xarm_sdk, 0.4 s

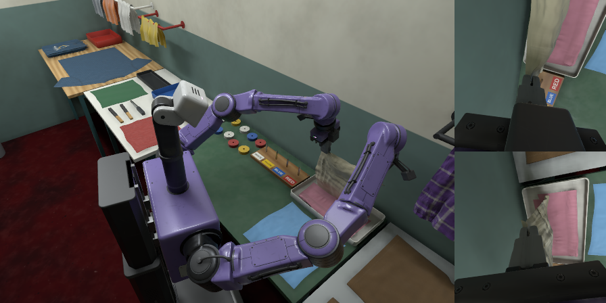R 653 -185 225, 29 9 -95, -92 -26 -30, 2. L 598 11 227, 29 8 -95, -92 -26 -30, 2. Base. Camera -2 -633 887, 25 73 -63, 94 -35 -3
right.set_servo_cartesian([653.5, -185.0, 225.1, -162.4, 0.2, -74.1])
right.set_gripper_position(19)
left.set_servo_cartesian([597.6, 11.2, 227.4, -162.5, 0.0, -74.1])
left.set_gripper_position(18)
base.move(0.0, 0.0, 0.0)

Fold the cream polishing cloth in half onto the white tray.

right.set_servo_cartesian([690.0, -174.6, 248.3, -154.1, 0.1, -74.0])
right.set_gripper_position(8)
left.set_servo_cartesian([634.2, 21.6, 255.3, -154.3, 0.0, -74.2])
left.set_gripper_position(11)
base.move(0.1, 0.0, 0.0)
